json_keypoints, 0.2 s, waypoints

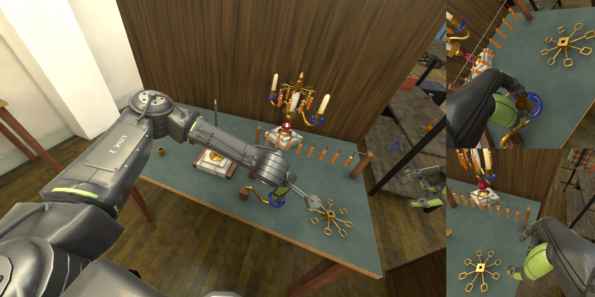R 519 -303 202, 0 50 -87, 100 0 0, 34, tips 15 13 124, 16 80 126, 6 43 74, -10 40 66, -21 39 59. L 458 -5 88, 0 7 -100, -91 41 3, 20, tips 16 -28 124, 24 -63 126, 6 -63 125, -10 -40 62, -21 -39 56. Base. Head 24 42. Camera 99 32 573, 68 30 -67, 41 -91 0
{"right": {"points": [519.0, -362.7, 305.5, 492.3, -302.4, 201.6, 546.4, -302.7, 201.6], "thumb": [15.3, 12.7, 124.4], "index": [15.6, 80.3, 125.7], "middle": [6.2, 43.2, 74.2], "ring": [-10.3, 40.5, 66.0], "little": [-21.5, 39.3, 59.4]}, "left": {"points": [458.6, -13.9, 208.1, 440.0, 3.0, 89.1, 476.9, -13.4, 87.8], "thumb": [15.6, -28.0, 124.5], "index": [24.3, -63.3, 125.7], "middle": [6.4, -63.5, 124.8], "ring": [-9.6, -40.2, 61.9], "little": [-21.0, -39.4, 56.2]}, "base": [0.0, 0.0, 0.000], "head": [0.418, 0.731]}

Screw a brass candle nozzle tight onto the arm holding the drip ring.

{"right": {"points": [518.9, -362.7, 305.2, 492.2, -302.6, 201.2, 546.1, -302.8, 201.2], "thumb": [15.4, 12.8, 124.5], "middle": [6.2, 43.3, 74.3], "ring": [-10.3, 40.6, 65.5], "little": [-21.2, 39.3, 59.2]}, "left": {"points": [460.2, -13.1, 207.1, 450.9, 4.6, 88.1, 468.8, -13.7, 86.7], "thumb": [16.0, -44.9, 119.7], "index": [22.5, -53.1, 122.7], "middle": [6.3, -57.6, 122.4], "ring": [-9.6, -40.2, 58.9], "little": [-20.0, -40.4, 54.2]}, "base": [0.0, 0.2, 0.000]}
